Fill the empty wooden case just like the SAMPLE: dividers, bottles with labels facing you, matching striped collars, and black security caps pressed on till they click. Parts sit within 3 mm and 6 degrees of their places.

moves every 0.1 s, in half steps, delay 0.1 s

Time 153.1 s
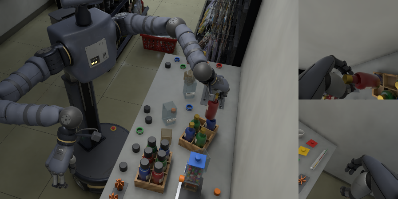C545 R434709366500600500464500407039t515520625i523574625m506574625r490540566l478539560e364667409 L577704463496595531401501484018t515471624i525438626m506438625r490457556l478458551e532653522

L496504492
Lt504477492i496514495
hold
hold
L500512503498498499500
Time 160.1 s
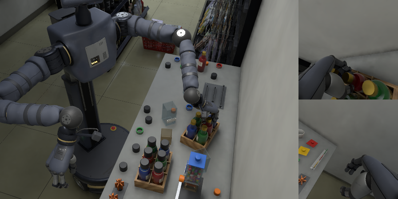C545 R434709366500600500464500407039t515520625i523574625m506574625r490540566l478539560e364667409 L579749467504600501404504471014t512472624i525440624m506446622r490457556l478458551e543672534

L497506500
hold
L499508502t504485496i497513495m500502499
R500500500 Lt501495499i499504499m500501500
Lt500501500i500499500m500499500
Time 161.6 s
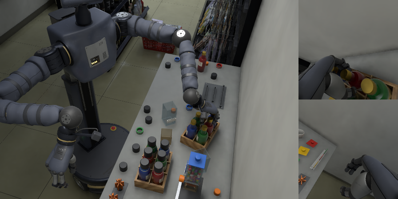C545 R434709366500600500464500407039t515520625i523574625m506574625r490540566l478539560e364667409 L578750467504600501404504471039t515480625i524425625m506427625r490459562l478460556e543673534

Lr500500502
Lr500500502l501500502
L502498501504500501500t500495500i500503500m500504500r500501502l501500502
L505492496520500507500i500504500
L508486489532500514500t500495500i500504500m500504500
L509482484540498517500t500495500i500504500m500504500
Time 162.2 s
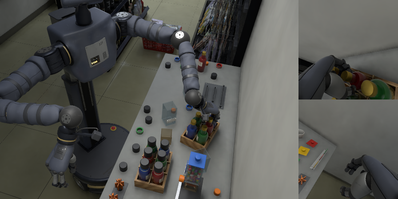C545 R434709367500600500464500407039t515520625i523574625m506574625r490540566l478539560e364667409 L579749467500599511404503472031t515476625i524430625m506431625r490460566l479461559e541673531

L504484488534498515500t500495500i500504500m500504500
L499492494517500507500t500500499i500504500m500504500
Lt500502499i500504500m500504500
Lt500502500i500504500m500499500
L503500502500500500500i500504500m500499500
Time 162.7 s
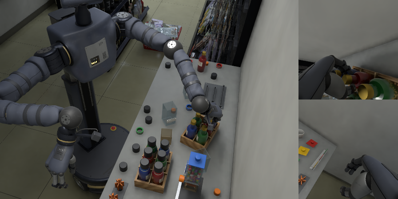C545 R434709366500600500464500407039t515520625i523574625m506574625r490540566l478539560e364667409 L579746465491595530404500472023t515474624i524435625m506436625r490460566l479461559e532678517

Lt500499500i499500500m500501500
L498500499t501492498i499502499m500505498r500500498l500500499
Lt501490498i499503499m500506498r500500497l500500497
Lt501491498i499505499r500500497
Lt501489497i499506498m499506498r500500497l501500497
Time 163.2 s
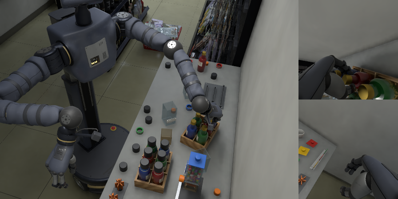C545 R434709366500600500464500407039t515520625i523574625m506574625r490540566l478539560e364667409 L579746465491595530404500472020t515472624i524436625m507437624r490460564l479461558e532678517

Lt501487497i499507498m499506498r500500497
Lr500500497l501499498
L500498500t501486496i499508498m500507498r500500497l500500498
Ll500500498
Lr500499497l500500498
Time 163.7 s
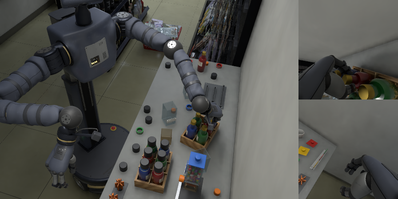C545 R434709366500600500464500407039t515520625i523574625m506574625r490540566l478539560e364667409 L579746465491595530404500471019t515472624i524437625m506438625r490460559l479460554e532678517

hold
hold
Lt501483495i499509497m500508497r500499499l500499499
Lt501481494i498510497m500509496
Lt501479494i498511497m500510496r500499499l500499499
Lr499499499l500499499
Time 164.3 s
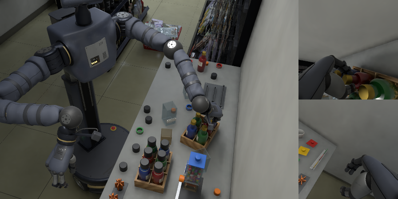C545 R434709366500600500464500407039t515520625i523574625m506574625r490540566l478539560e364667409 L579746465491595530404500472019t515472624i524437625m506438625r490458557l478459552e532678517

Lm499510496
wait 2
L500496500
L500494500
Lt502478492i498512495m500511495r500499500
Lt502475491i498514495m500513494
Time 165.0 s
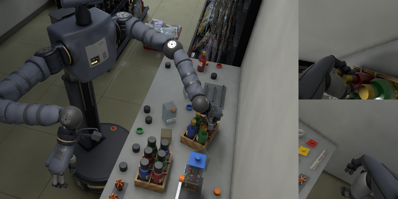C545 R434709366500600500464500407039t515520625i523574625m506574625r490540566l478539560e364667409 L579746465491595530404500472018t515471624i523437626m506438625r490458556l478458551e532678517

Lt503472489i498515494m499514493
Lt503471488i498516494m499515493
Lt503471489
L498496499
L496496495
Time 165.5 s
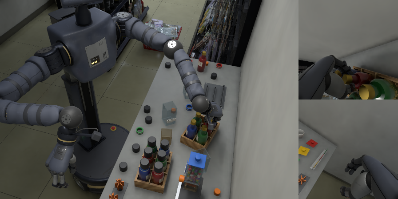C545 R434709366500600500464500407039t515520625i523574625m506574625r490540566l478539560e364667409 L579746465491595530404500472017t515471624i524438625m506439625r490457556l478458551e532678517

L497500498
L497504500
hold
L500500500t502478492i497512496m499511495
Lt501492498i499504499m500504499
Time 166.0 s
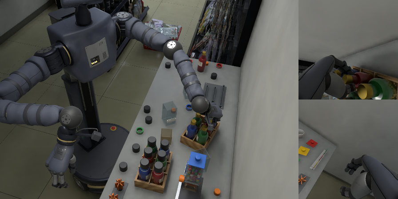C545 R434709366500600500464500407039t515520625i523574625m506574625r490540566l478539560e364667409 L579746465491595530404500472017t515471624i525438625m506439625r490457556l478458551e531678517

Lt500501500i500499500m500499500
Lt500502500i501498500m500498500
Lt500502500i500497500m500497500
Lt500503500i500496500m500496500
Lt501508500i500491500m500490500r500502503l501502504
